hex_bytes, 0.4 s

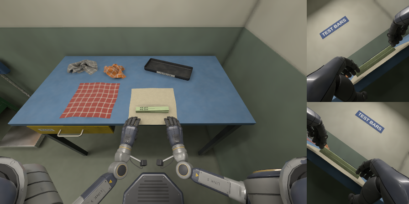R 78 603 301, -15 60 79, -11 -80 59, 55, tips 15 12 124, 21 82 125, 4 82 125, -13 82 122, -28 85 109. L -90 603 300, 16 60 78, -12 80 -59, 54, tips 15 -13 124, 21 -81 126, 4 -81 125, -13 -82 122, -27 -84 109. Base. Head 0 52. Camera 1464, 0 79 61, 100 0 0

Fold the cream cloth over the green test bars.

7FE7888847A08237E16058067EE80080080F80080080080080080F8007FE80C7FA80E86F87B86082582F5DD7FF8288008007E68008007E58008007E48007FC7E2800800800800800800
